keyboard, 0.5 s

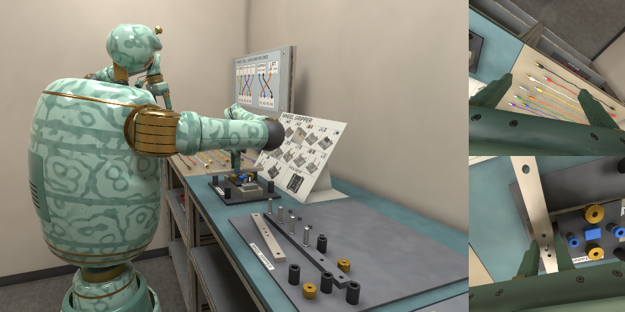R 6 321 1102, 0 100 0, 34 0 -94, 24. L -305 115 1269, 16 98 13, -65 0 76, 110. Base. Camera 388, 0 24 97, 100 0 0

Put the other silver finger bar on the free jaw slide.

R> r12 s1 z10
